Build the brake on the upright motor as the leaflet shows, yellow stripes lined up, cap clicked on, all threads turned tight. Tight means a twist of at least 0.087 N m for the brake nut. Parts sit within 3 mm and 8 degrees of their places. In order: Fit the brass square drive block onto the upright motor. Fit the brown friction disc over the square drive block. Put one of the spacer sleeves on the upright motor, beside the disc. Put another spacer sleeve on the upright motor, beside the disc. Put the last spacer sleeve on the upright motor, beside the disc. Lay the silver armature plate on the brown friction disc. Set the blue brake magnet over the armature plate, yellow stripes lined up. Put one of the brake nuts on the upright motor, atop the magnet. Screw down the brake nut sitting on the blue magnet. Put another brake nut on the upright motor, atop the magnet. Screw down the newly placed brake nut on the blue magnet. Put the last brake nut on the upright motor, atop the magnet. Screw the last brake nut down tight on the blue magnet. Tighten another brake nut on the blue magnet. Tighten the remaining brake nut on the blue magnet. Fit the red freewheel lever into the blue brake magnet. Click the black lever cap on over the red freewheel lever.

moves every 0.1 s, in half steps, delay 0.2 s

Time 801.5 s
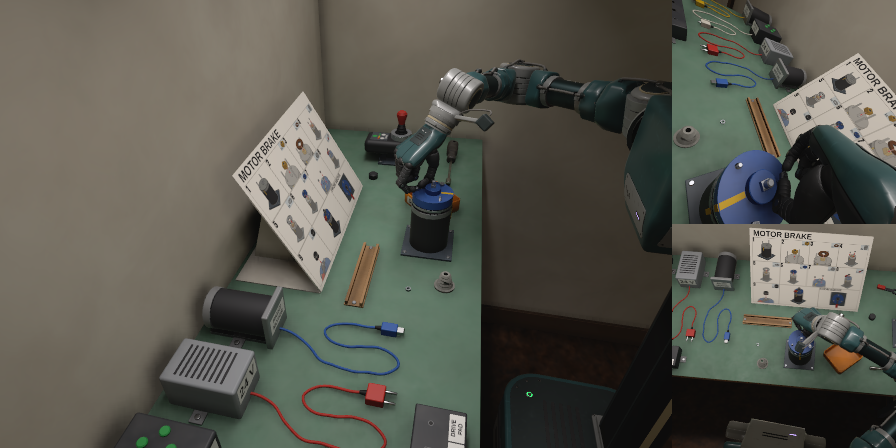C536 R536636464501600500411501455003t516534606i519560608m507544570r490541562l478540557e609607536

R499498496500438500500m500500504l500500502
R499500496500408500500r500500502l500500502
R499500496500398502500t501500500r500500502
R499498494500392502500
R501498494500386500500
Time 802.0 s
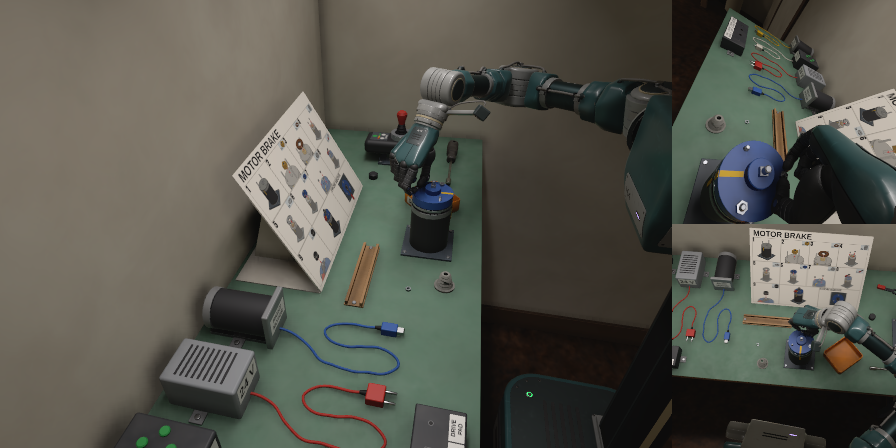C536 R536636463501600500440501420003t517534606i518560608m507544573r490541565l478539559e608608536

R501500494500380500500t500502500i500497500
R503500495500380500500t500504500i501495500
R504498497502390500500e430486432
R504498497502426502500t500499500i500499500
R504500497502474502500t500502498i500496498m500500499r500500499
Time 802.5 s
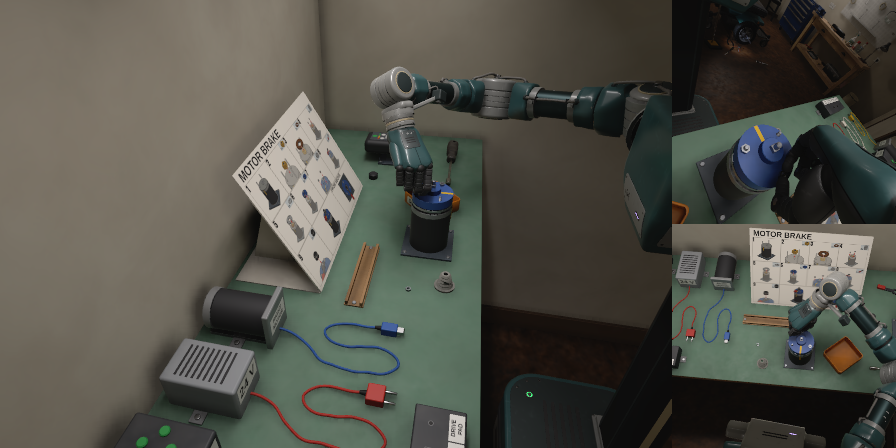C536 R536636462500600499539499408000t518535606i518558608m507544574r490541566l478539559e592610523

R502502500502540500500m500500498r500500498l501500499
R500500502502594500500t501504498i501496498m500500497r500500497l501500498
R502500502500620500500e576504573
R502500502498624502500t501505499i501496498m500500498r500500498l500500498
R502500500498618502500t501505498i501495497m500500498r500501498l500500498
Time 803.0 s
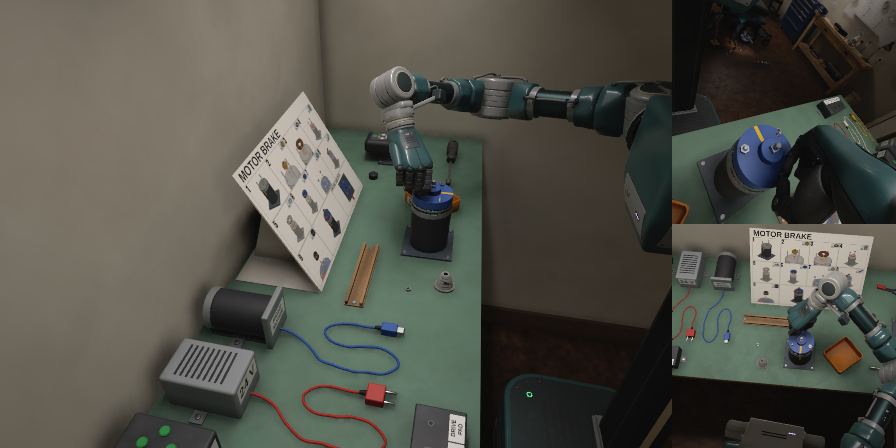C536 R536635463501600501519501402000t517535606i519557608m507544571r490541564l479540558e592610523

R502500500498612500500t501506498i501494497
R502500500498606500500i501493496
R504500497500602502500t502507497i501492496m500500499r500500499
R502500498500584502500t501504499i501496498e504506501
R502500498498550502500t500501500i500499500m500500501r500500501
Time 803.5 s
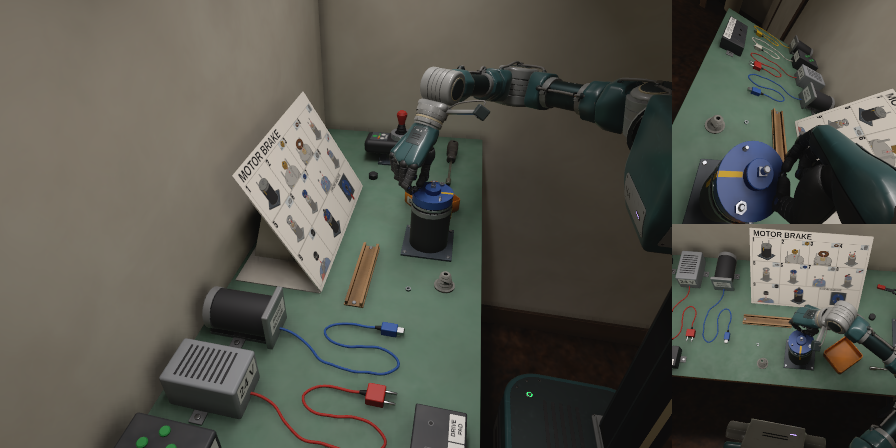C536 R536635464501600500427501432000t517536606i519557608m507544569r490541561l479540556e608608536

R501500496500502500500t500499500i500501500m500500501r500500501
R501502496502448500500t501498500i500502500e505496503
R501502496502412500500i500502500
R500500498500398500500t500499500
R499498494500394500500i500501500
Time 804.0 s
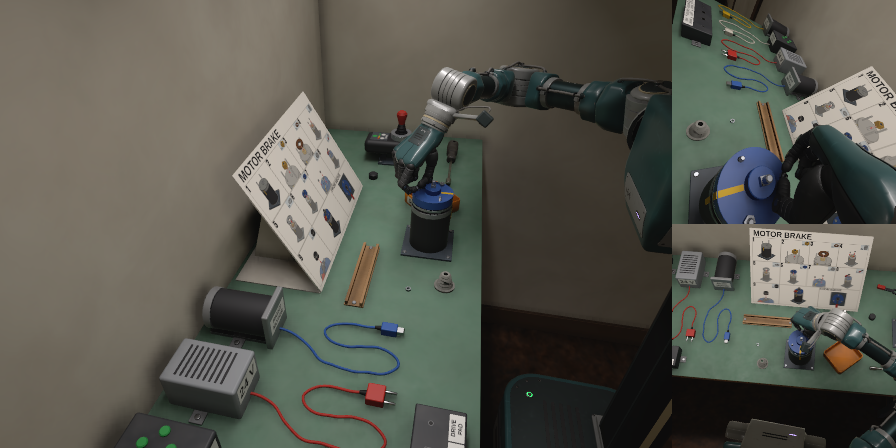C536 R536636463501600501423501436001t517535606i519558608m507544570r490541562l479540556e608608536

R499498494500388500500t500501500
R501498494500382500500i500499500m499500505r500499504l500500504
R503500495500378500500t501505500i500495500
R503498495500382502500
R503498495500414500500t501500500i500499499m500500501e447482448
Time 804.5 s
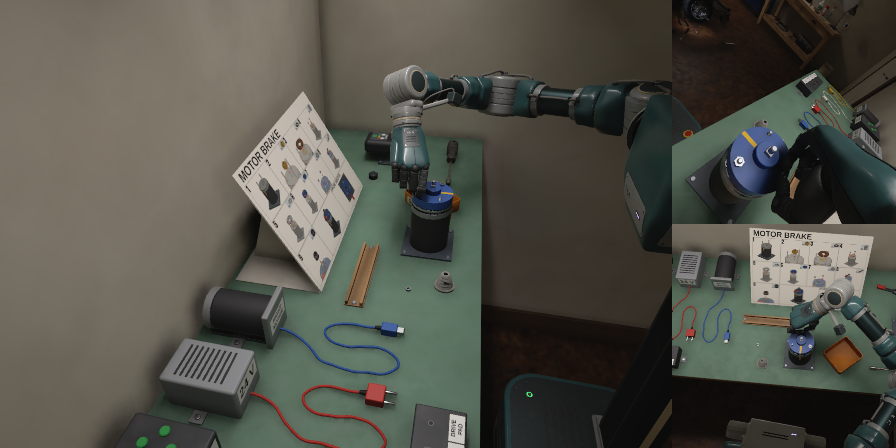C536 R536636463501600501501501400002t517535606i519559608m507544570r490541562l479539556e597610527

R504500497502458500500t501502498i501496497m500500499r500500499l500500499
R504502499502522500500t500503498i501496497m500500498r500500498e516480522
R502502502502580502500m500500497l501500498
R502500502500614502500r500501498
R500502502500624500500t501505498m500500498l500500498
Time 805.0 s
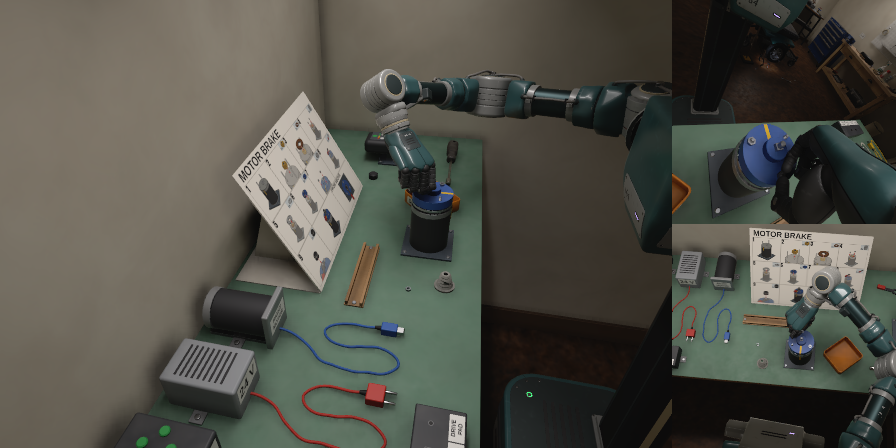C536 R536635462500600500552500415000t518535606i519556607m506544573r490540565l478539559e588607519

R502502502498620500500i501495498m500500498r500501498
R502500500498614500500t502506497
R504500499498608500500i501494497l500500499
R504500499500604502500t502507497i501493497m500500499r500500499
R506500497500594502500t501505498i501495498e511504506
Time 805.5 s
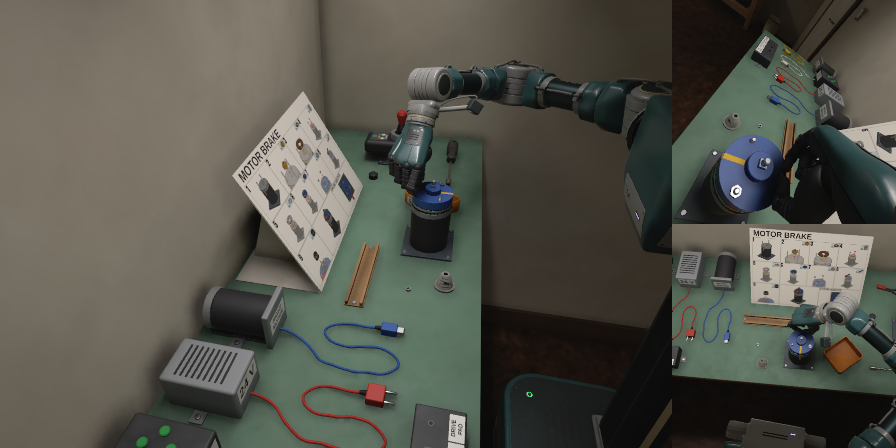C536 R536635463501600500445501416000t517536606i519557608m506544570r490541562l478539556e606606534

R503500495498562502500t500501499i500498499
R503500495498518502500t500499500i500501500m500500501r500500501l500500501
R501500494502464500500t500498500
R501500496502422500500i500502500
R499500496500400500500t500498500
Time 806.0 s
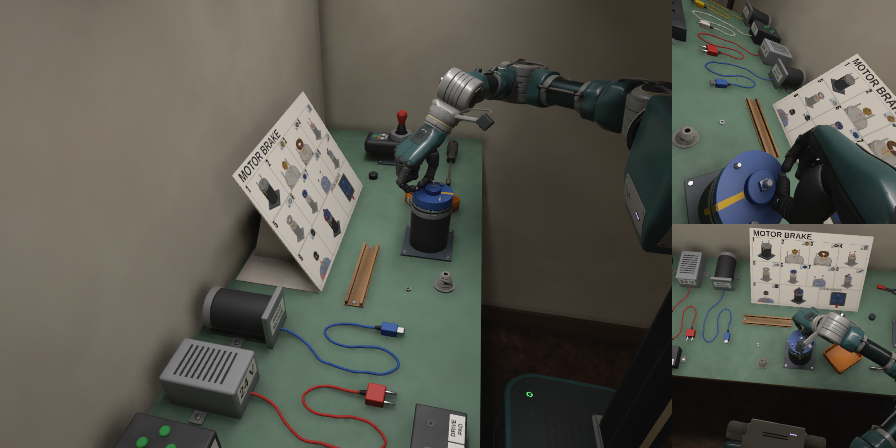C536 R536636464501600500412500453000t517536606i519557608m506544569r490541562l478539556e609606536

R499500496500394502500t500499500i500502500
R499500494500390502500m500500501r500500501l500500501
R501498496500384500500m500500502r500500502
R503500495500380500500t500504501i500495500m500500504r500499504l501500503
R503498495500380500500
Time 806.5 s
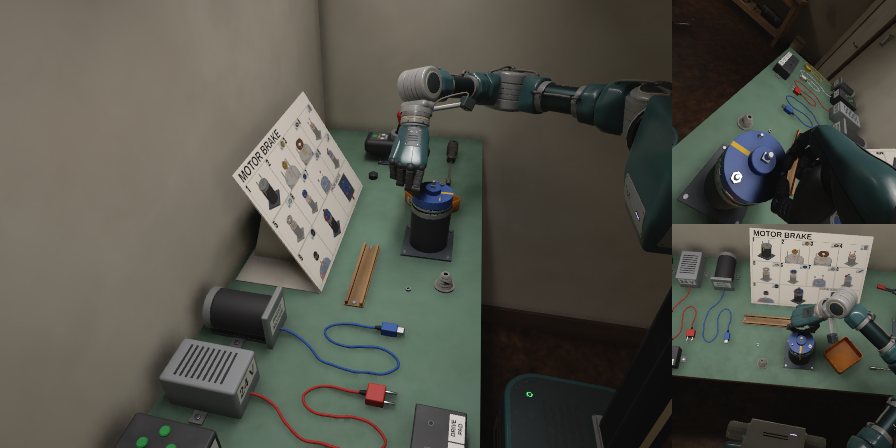C536 R536636463500600501484501401002t517534606i519560608m506544570r490541563l478539557e602609532

R503498495502402500500i500495500
R504500497502444500500t500501498i500497498
R504502499502502500500t500503497i500496497m500500499r500500498l500500499
R502502500502564500500t500504497i501496497m500500498l500500498e539502542
R500500502502606502500m500500497r500500497
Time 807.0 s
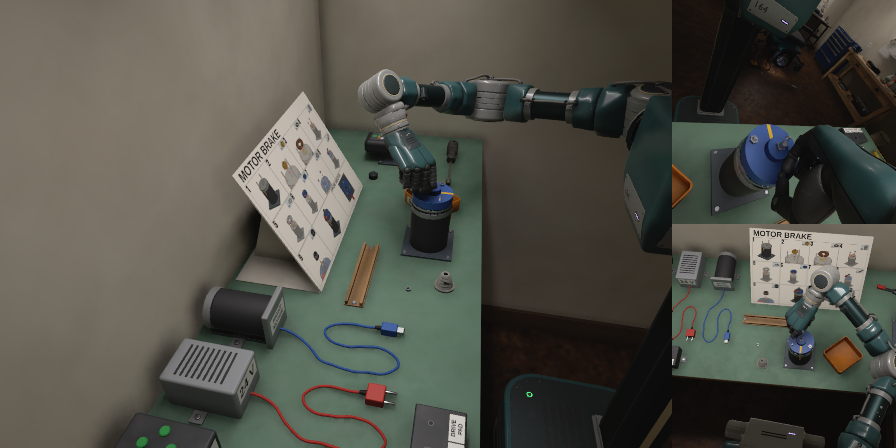C536 R536635462500600500558500419000t518536607i518557609m506544574r491540566l479539560e586609517

R500500502500622502500t501505498i501496498l500500498
R502500500500622502500t502505498i501495498m500500498r499501498l500500498
R502500500498616500500t502506498i501494497m500500498e569490552
R502500500498610500500r500501498
R504500499498606502500t502507497i501493496l500500499
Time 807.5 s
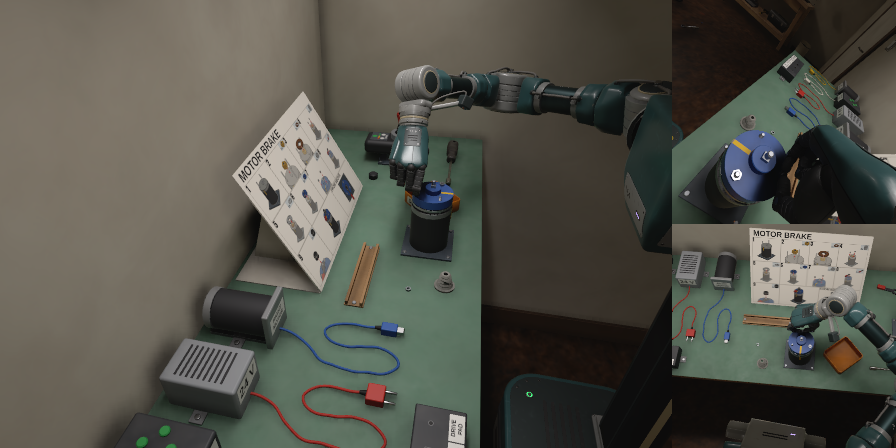C536 R536636463501600501478501402000t517536606i519557608m506544571r490540563l479540557e601610531

R504500497500600502500m500500499r500500499e516502510
R502500498500568502500t500502499i500497499
R501500496500530502500t500499500i501500500m500500501r499500501l500500501
Rt500499500i500501500m500500501r500500501
Rt500498500i500503500
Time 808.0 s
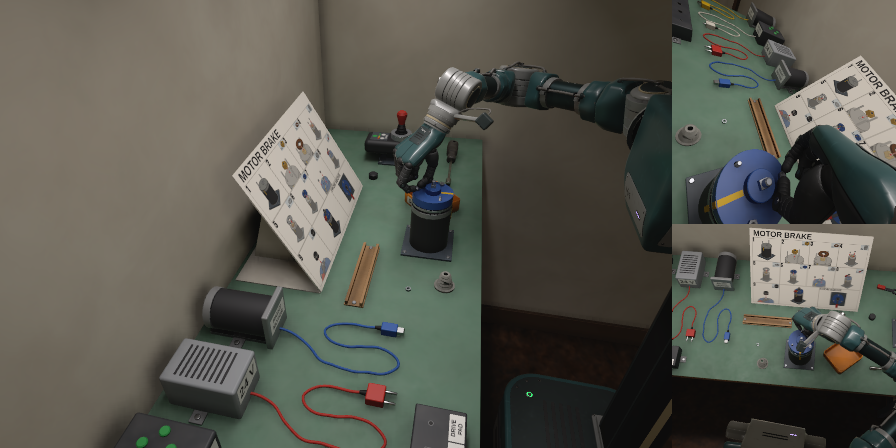C536 R536636464501600500411501455000t517536606i519557608m506544569r490541561l478540556e608608536

Rt500497500i499503500
Rt501496501i500503500
R502498498500498500500t501500500m500500501r500500501l501500501
R502498498500466500500i500501500m500500503r500500502
R502500498500426500500t500502500l500500502
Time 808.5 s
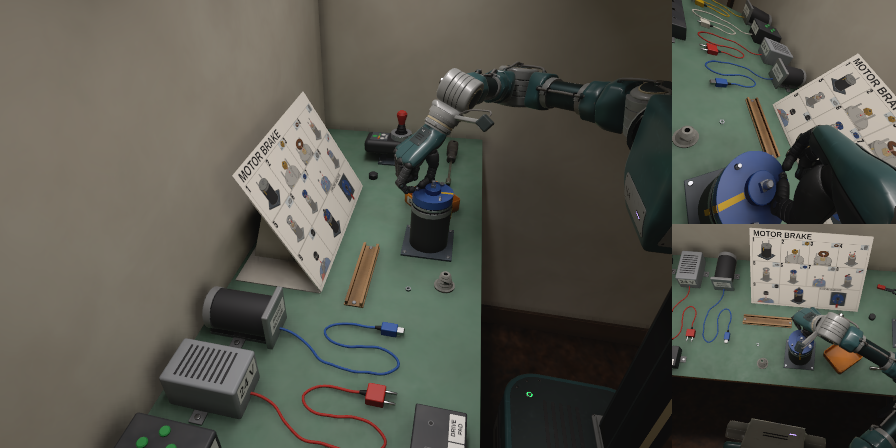C536 R536636463501600500411501455004t517532606i519560608m506544570r490541562l478540557e608608536

R500500498500404500500m500500503r500500502l500500502
R499500496500396500500
R499498494500390500500
R501500494500384500500m500500501r500499501
R503500493500380500500t500503500i500495500
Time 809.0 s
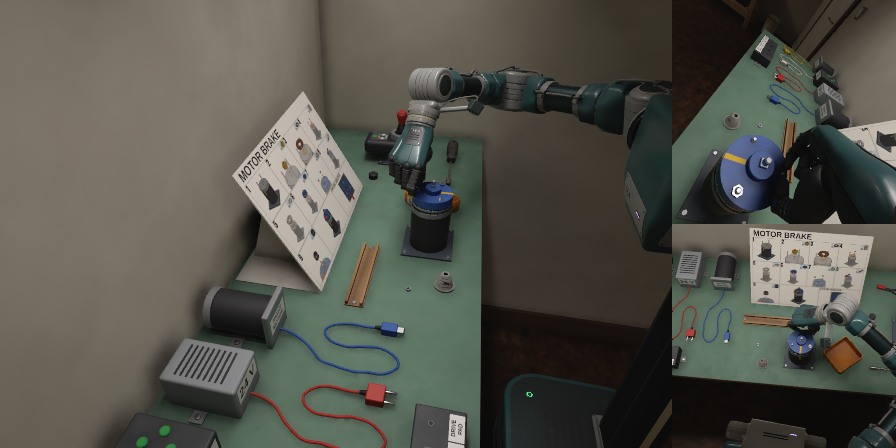C536 R536636463501600501453501412003t517534606i519561608m506544573r490541565l478539559e605610534

R503498495500380500500t500504500
R503498495500398500500i500495500e438474441
R504500497502440502500t500500499i500498499
R504502499502496502500t501502498i501496497m500500499r500500499l501500499e498484502
R502502502502558500500t501503498i501496497m500500498r500501498e537498541
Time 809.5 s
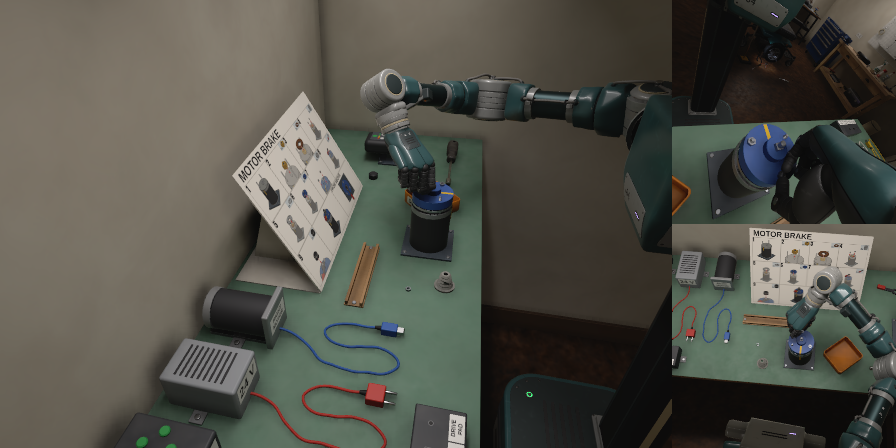C536 R536635462500600499556499417000t517536607i518557609m506543574r490540566l478539559e588609519

R502500502502602500500m500500497l500500498e565514563
R502500502500622500500r500501498
R502500502500624502500t501505498i501495498m500500498r500500498
R500500500500618502500m500500498l500500499
R500500500498610502500t501505498i501494498r500500498l501500499
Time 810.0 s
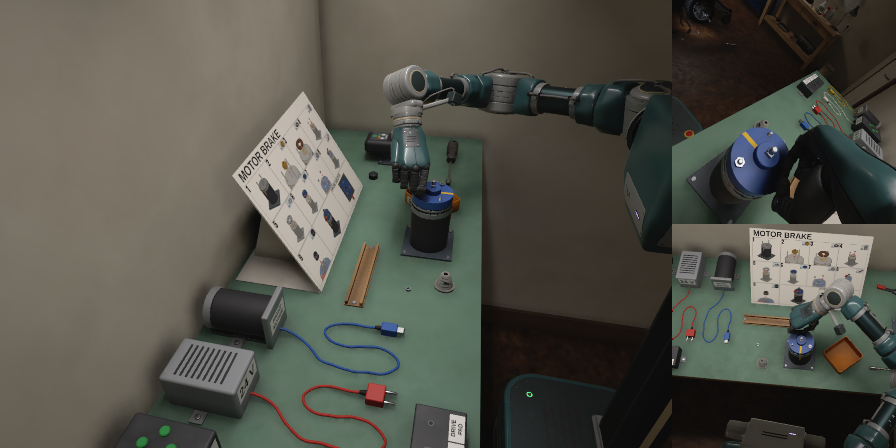C536 R536636463501600501491501400000t517536606i519557607m506544571r490541564l478540557e597609528

R502500500498606502500t501506497i501494497l501500498
R502500500498602502500m500500499
R502500500498574502500t500503499i500497499l499500500e504508501
R502500500498536502500t500499500i500501500m500500501r500500501
R502500498500484500500m500500501l500500501e505498503
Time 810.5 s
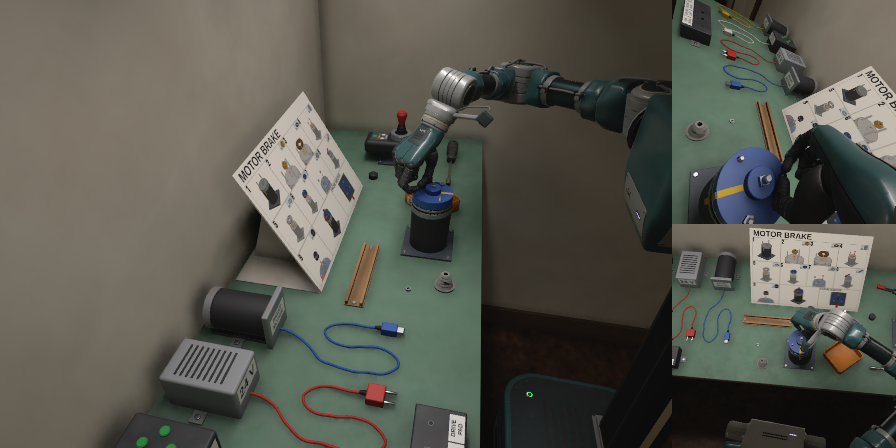C536 R536636464501600500414501450000t517536606i519557608m506544569r490541561l479540555e609606536

R502502498502434500500t500497500i500502500
R499500496502406500500t500498500
R499500494500396500500t500499500
R501500494500392500500t500501500
R501500494500386500500
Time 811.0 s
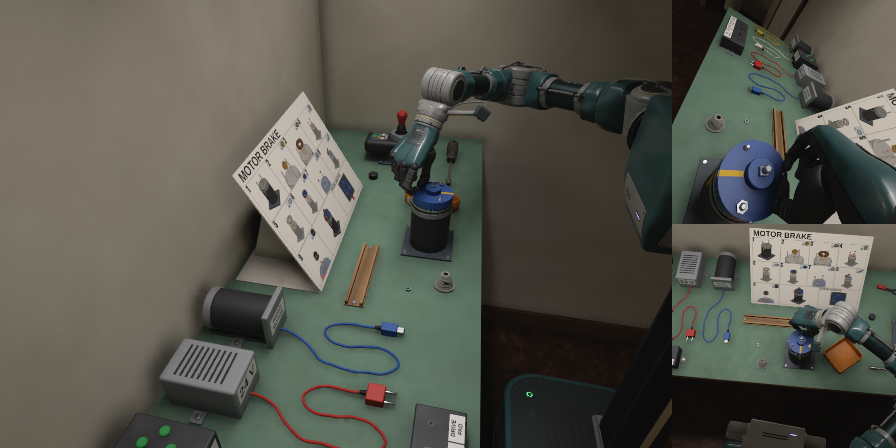C536 R536636464501600501440501420002t517534606i519559608m506544570r490541562l478540556e608608536

R501498496500380500500t501502500i500497500m500500504r500499504l500500503
R503498495500380500500t500504500i500495500
R503498495500390500500t500504500i500495500e430488432
R504500497500426500500t500499500i500499499
R502502498502476502500t501503498i501496497m500500499r500501499l501500500
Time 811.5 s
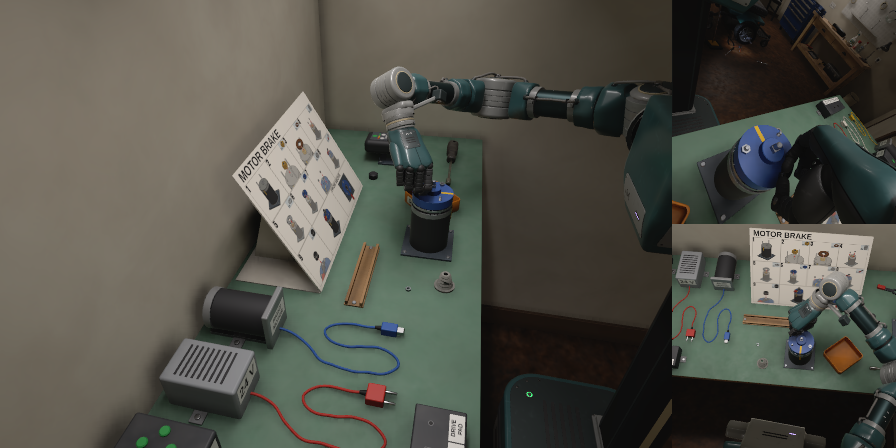C536 R536636462501600500539500408000t518535606i519557609m507543573r490540566l478539559e592610523

R502502500502540502500m500500498r500501498l501500499
R500502502502594502500t500504498i501496498l500500498
R502500502500618500500t500505498i500495498m500500498r500500497l500500498e578508573
R502500502500624500500t501505498i501495498m500500498l500500498
R500500500498618500500t501506498i501494497m500500498
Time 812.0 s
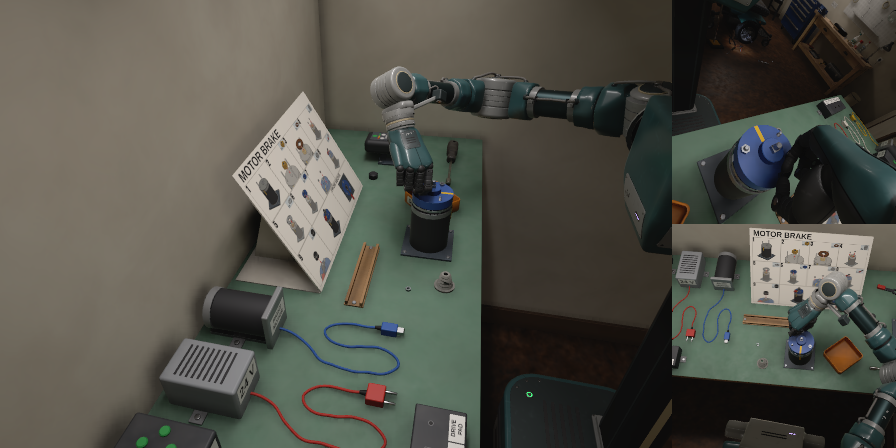C536 R536636463500600501519501402000t517536606i519556608m507543572r490541564l479540558e592610523

R500500500498612502500t501506497m500500498r499501498l500500499
R502500500498606502500t501507497i501493496l500500499e548478535
R502500500500604502500i501492496m500500498e525486518
R502500500500584502500t501504498i501495498m500500499e507508503
R502500500498550502500t501500500i500499500m500500501r501499501
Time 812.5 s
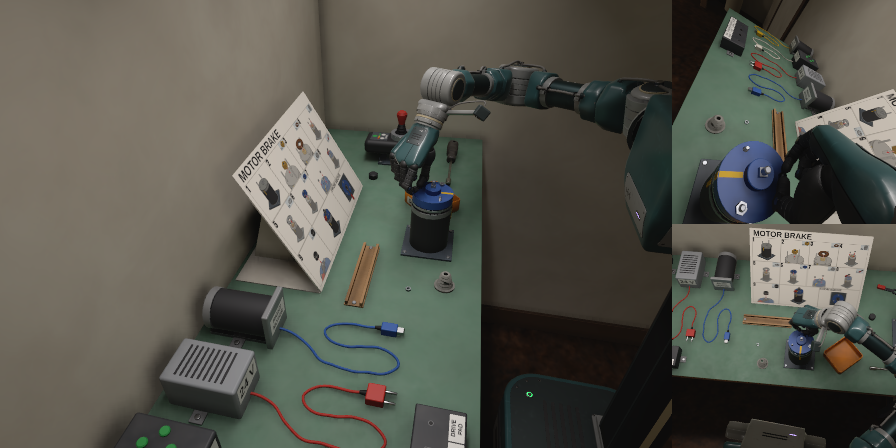C536 R536636463501600500427501432000t517536606i519557608m507544569r490541561l478540556e608607536

R502500498500500500500t500499500i500501500l500500501
R502500498502448500500t500498500i500502500e505496503
R501500496502412500500t500497500i500502500
R499500496500398500500t500498500
R499500494498394500500t500501500
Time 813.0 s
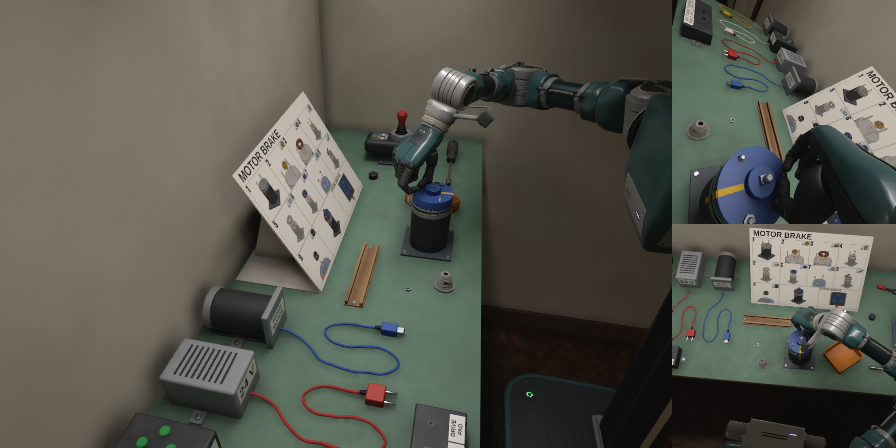C536 R536636464501600501423501436001t517535606i519558608m507544570r491540562l478540556e609608536

R501500494500388500500t500501500
R503500493500382500500i500499499m500500504r499500504l501499503
R503500493500380500500t500504501i500495500
R501498496500382502500
R502498498500414502500t500499500i500495500e447484448
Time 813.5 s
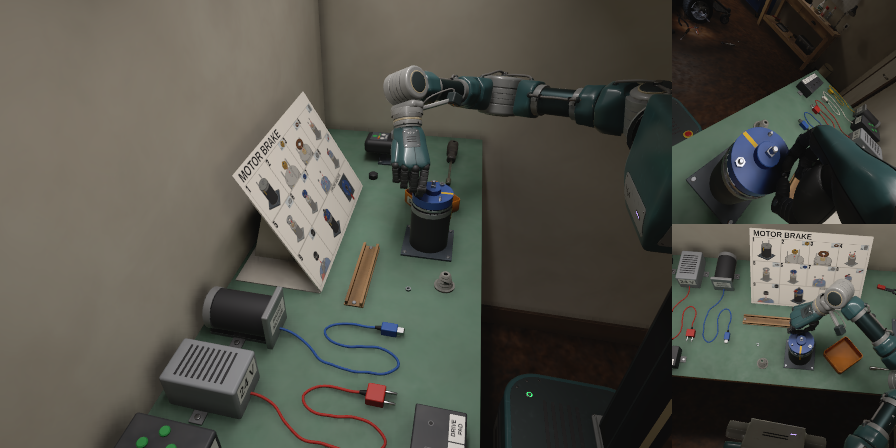C536 R536636463501600500512500401001t517535606i519558608m507543572r490540564l479539558e597611528

R502500498502458500500t501503497i501496497
R502502500504522499500m500500499r500500498l500501498
R500502502502580500500t501505498i501496497m500500498
R503500504500614502500t501506498m500500497r500500497
R502500502500624502500t501506498i501495498r500501498l500500498e582504572
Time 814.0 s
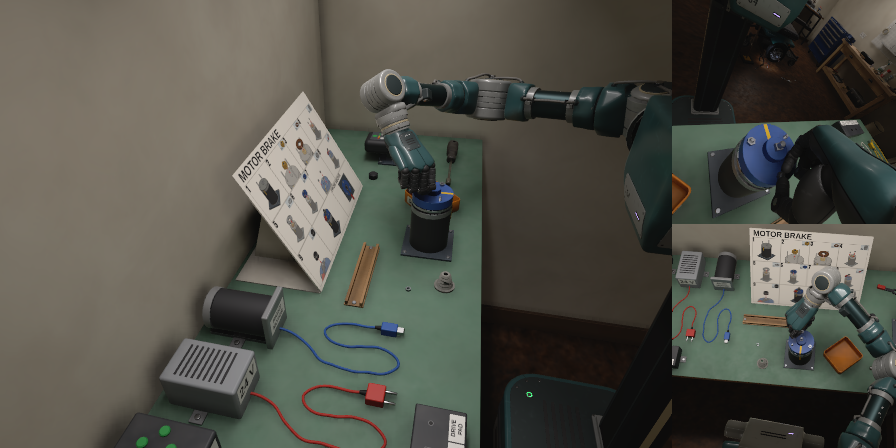C536 R536636462501600501545500411000t517535606i519556608m507544573r490540565l479539559e587609518

R502500500500620502500t501506498i501494497m500500498r500501498
R500500500498614500500t501506497i501493496m500500498r500501498
R502502500498608500500t501507497i501492496l501500499
R502502500498604502500
R504500499500592502500t502506498i501494497e511502506
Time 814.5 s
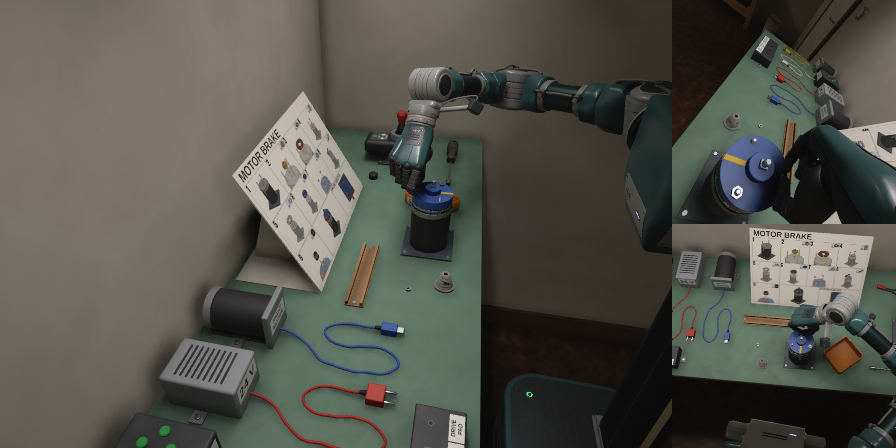C536 R536636463502600500445501416000t516536606i518557608m507544570r490541562l478539556e605609534

R504500497500556502500t501502499i500498499l499500500
R502500498500522502500t501499500i500501500
Rt501498499i500502500
Rt501497500i500503500
Rt500496500i499503500
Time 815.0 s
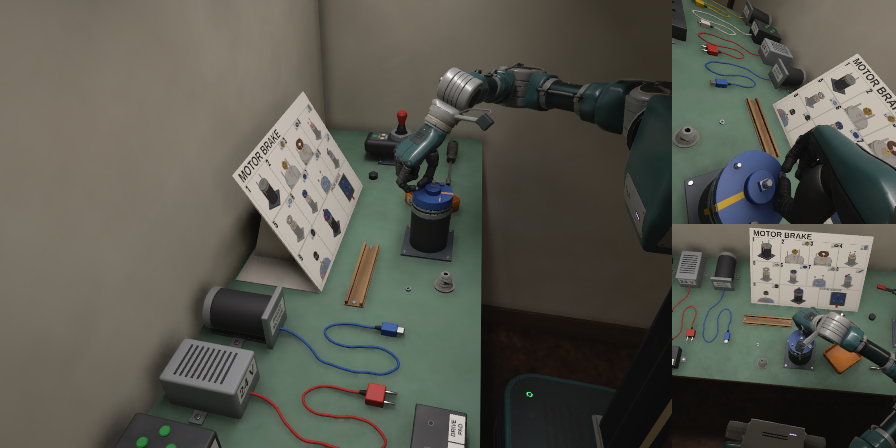C536 R536636464501600500410500456000t516536606i518557608m507544569r490541561l478539556e608609536

Rt500498500i499504500m500500502r500500502l501500501
Rt501499500m500500503l501500502
R502494498i500501500m500499503
R502484498m499500503r500500502l500500502
R501468496
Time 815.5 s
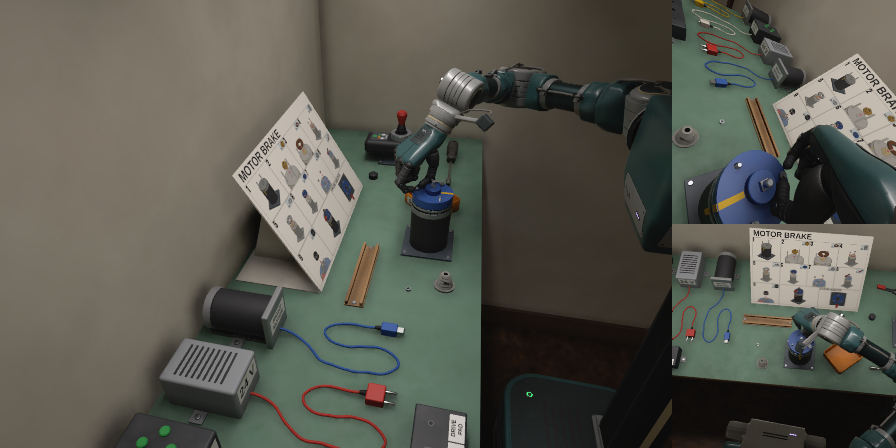C536 R536636464501600500410500456005t517532606i518562608m507543571r490541563l478539557e608609536

R501458494500492500500t501498501i500502500r500500502
R499456484500468500500r500499501l501500501
R498462472500440500500t500498500m500500501r500499501
R494478460500416502500r500499501
R492494453498404502500
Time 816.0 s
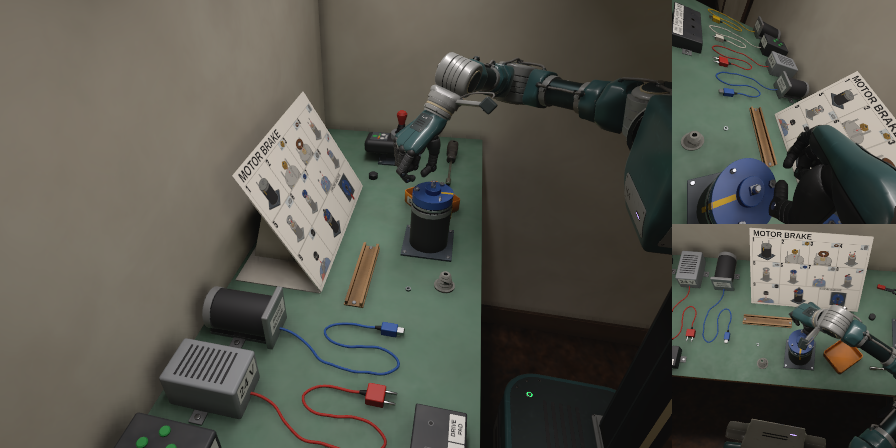C536 R536627462501600500418500442007t518531607i518563608m506543574r490541565l478539559e606606535

R494510450498398500500
R494514452498398500500
R494518452498398500500
R493522455498398500500
R493526455498398500500
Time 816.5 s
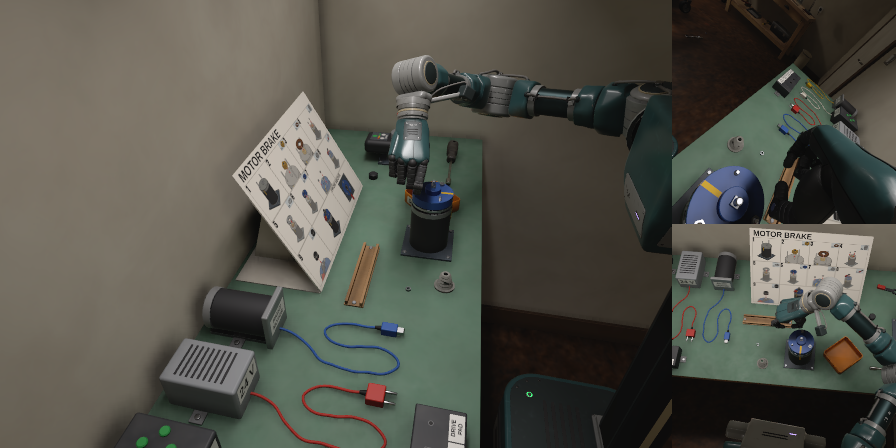C536 R534627450501600498492498400008t517530606i518564608m506543574r490540566l479539559e592609524

R495528454498398500500e431484400
R497532454500396500500e440454402
R495534456500396498500e447430399
R495538456500398498500e454422392
R493542457500400498500
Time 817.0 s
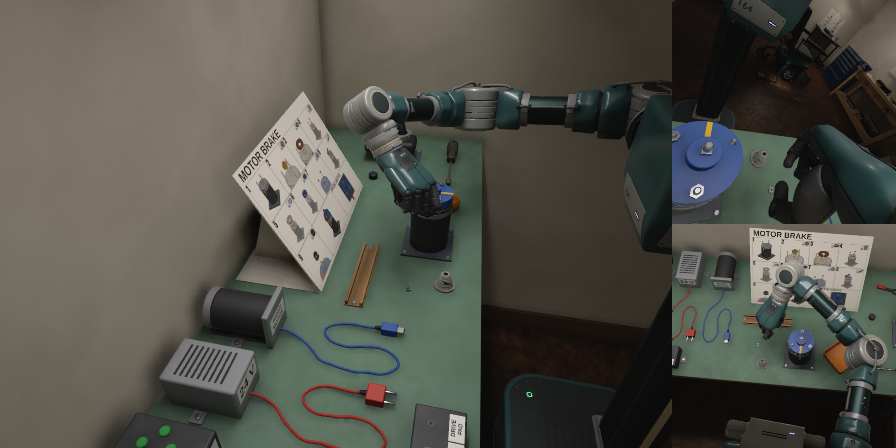C536 R532635438504600498576496435008t517530606i518564608m506543574r490540566l479539559e575607500

R493550457500406498500
R495560456500420498500e485458383
R494564462500452500500
R497568468500482502500
R499564480
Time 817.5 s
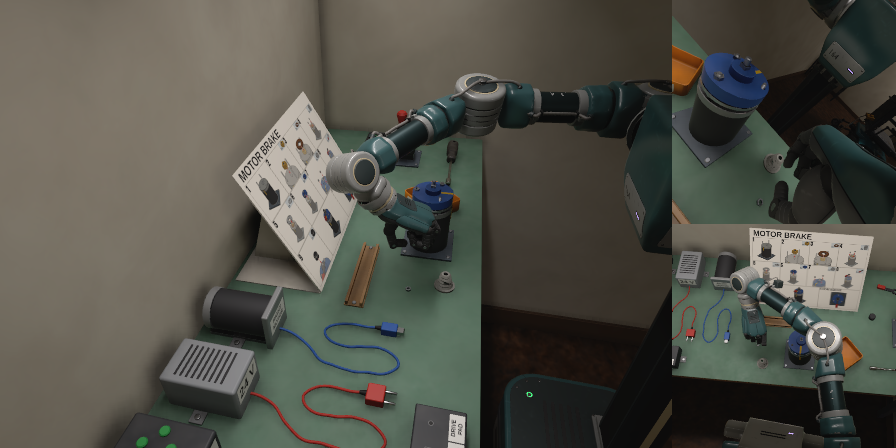C536 R530648427506600501599494509008t517530606i518564608m506543574r490540566l479539559e566592470

R500556488e501554482
R501544494
R504534497
hold
hold
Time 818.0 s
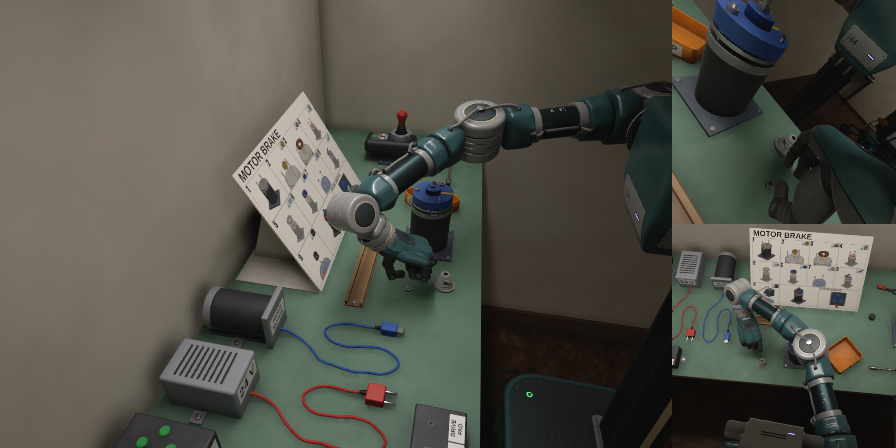C536 R529662423506600501599494512008t517530606i518564608m506543574r490540566l479539559e566602462

R502500500
hold
R502502500
R502508498498504500500
R502516498498510500500
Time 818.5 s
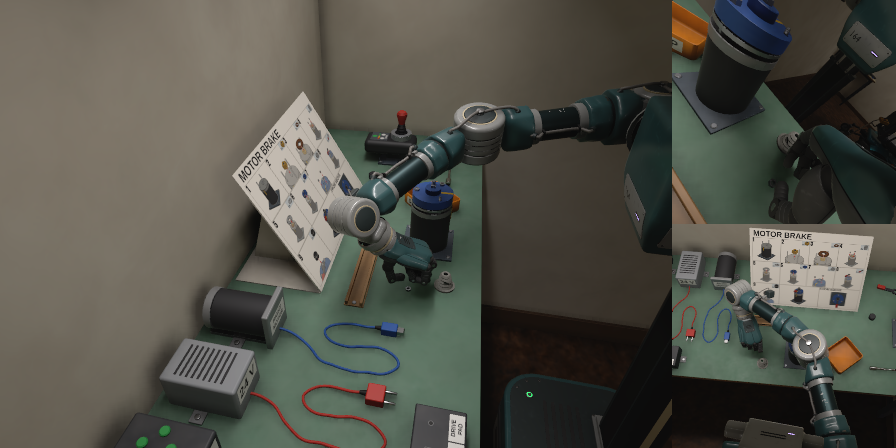C536 R529664423506600501599494512008t517530606i518564608m506543574r490540566l479539559e566603461

R502520498
R502520500
R504520499
R504516499
R502512500
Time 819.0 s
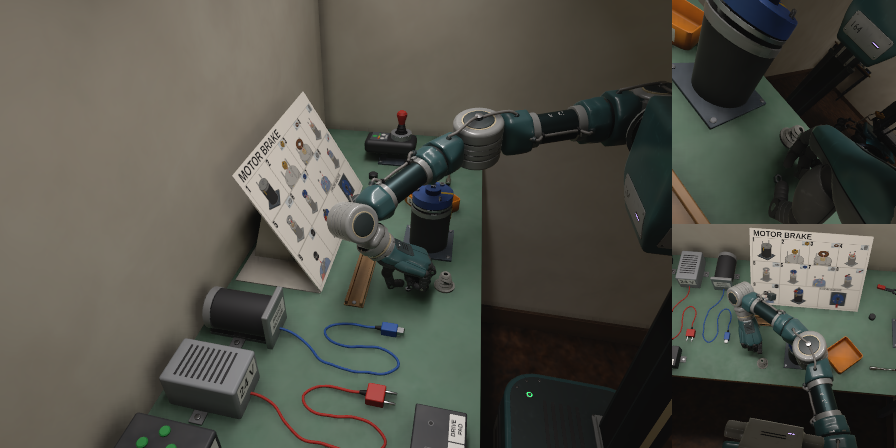C536 R529668423506600500600494508008t517530606i518564608m506543574r490540566l479539559e566606461

R502508500t500503500i500496500
R502504500t500505500i500495500
Ri500495500
R502500500i501494499
Ri501494499
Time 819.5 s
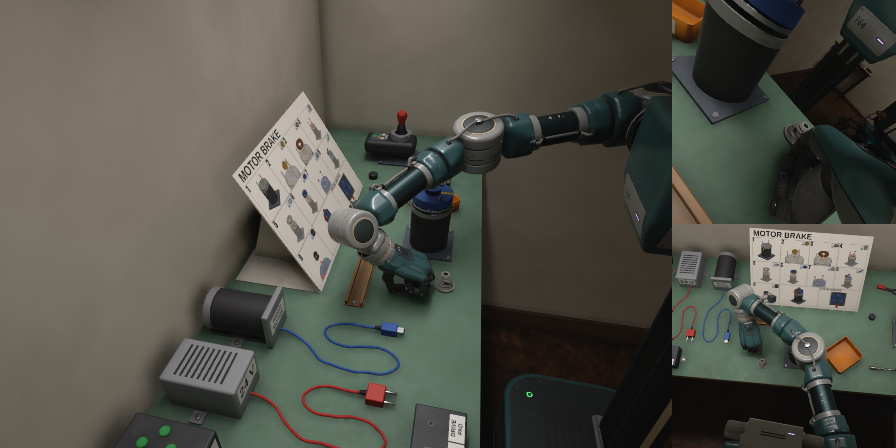C536 R529671423506600500600494508003t517533606i518560608m506543574r490540566l479539559e566608461

Rt500501500i501495500
Rt500498500i500499500
Rt500501498i500498498m500500498r500500498l500500499
Rt500502498m500500497r500500497l500500497
Rt501504498i501497498m500500497
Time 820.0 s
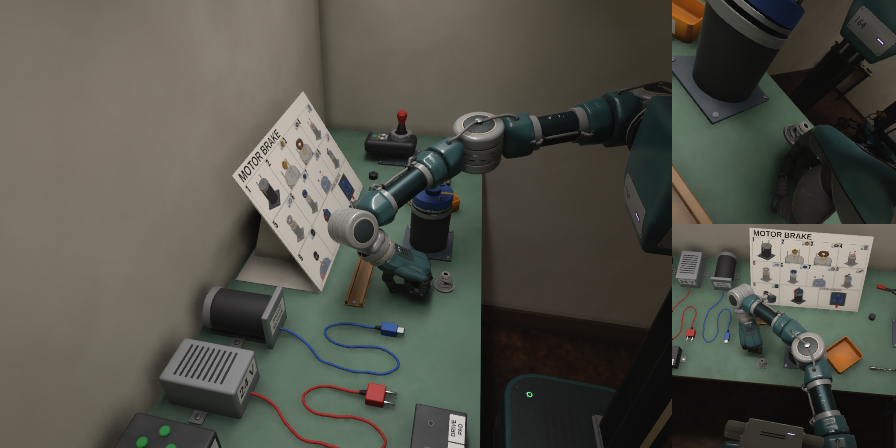C536 R529671423506600500600494508000t517534606i519556608m506543574r490540566l479539559e566608461

Rm500500497r500500497
Rt501503499m500500497r500500497l501501498
Rm500500497l501501498
Rm500500497r500500497l501501498
Rm500500497l500500498
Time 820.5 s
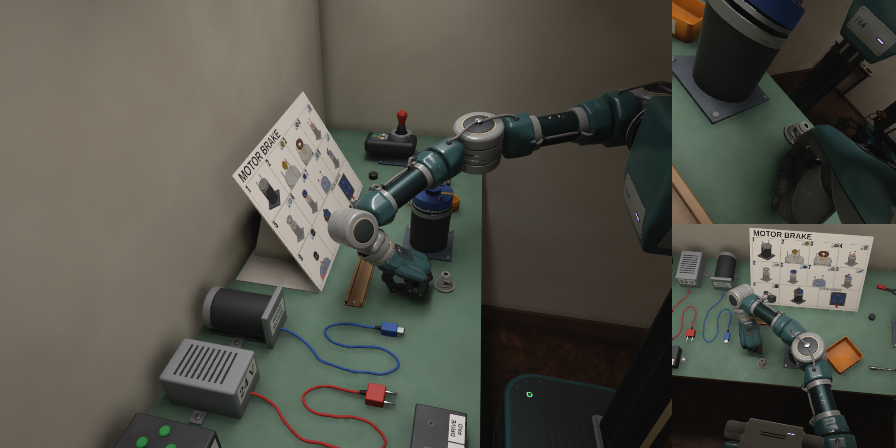C536 R529671423506600500600494508000t518535605i519556608m506543570r490540562l479540556e566608461

R504500501
Rm500501498r500501498l500501498
hold
hold
R502494500m500500499r500502499
R502488500
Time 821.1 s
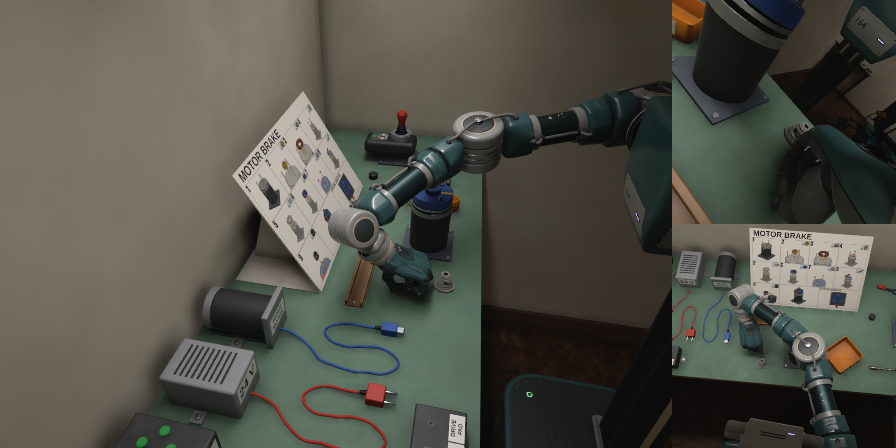C536 R529671423506600500600494508000t518535606i519556608m506544565r490541558l479541553e566608461

R502474500
R504462499
R505444503
R508428509e498462523
R515412520500498500500t500502499i500497499
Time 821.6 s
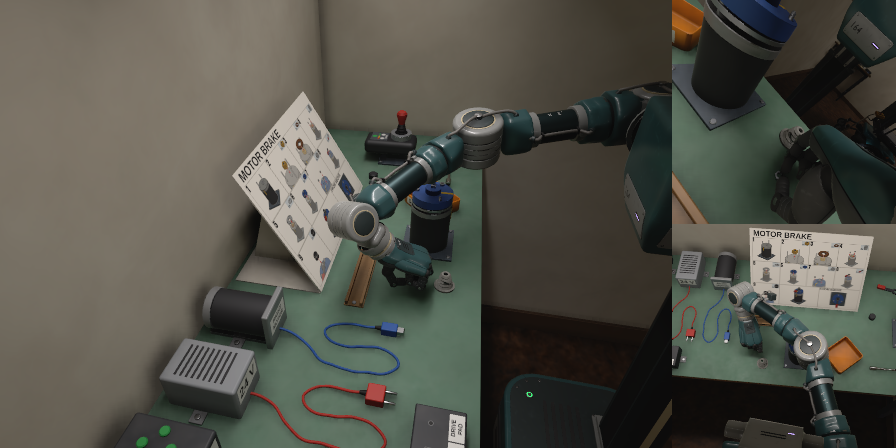C536 R529666423506600500600494508000t518535606i519555607m506544564r490542557l479541552e566606462

R523402531500492500500r499500500
R532398548500474500500t499503502i499498502m500499510r500498509l500498507e511382545
R538398561500456500500e522360539
R545410568500444500500i500499501e533376543
R548426569500440500500t500504500m500501503e538402549
